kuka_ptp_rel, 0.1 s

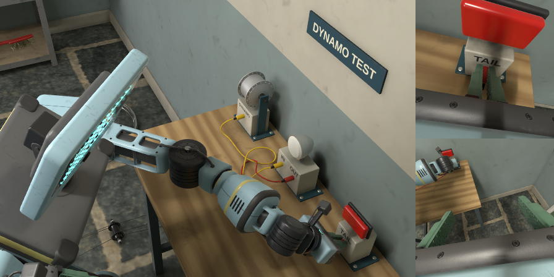R joints 62 99 43 130 -66 85 28, 351 -327 368, 79 24 -56, 37 -92 12, 110. L joints 125 -8 -91 35 -143 76 82, 805 73 64, 70 41 -58, 51 -86 0, 9. Torso joints 246. Base. Camera 551 -675 1067, -7 73 -67, 99 10 0

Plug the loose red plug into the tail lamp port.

L: PTP_REL {A1 0.00, A2 0.04, A3 0.00, A4 0.08, A5 0.00, A6 0.03, A7 0.02}
L: GRIP(0.0)
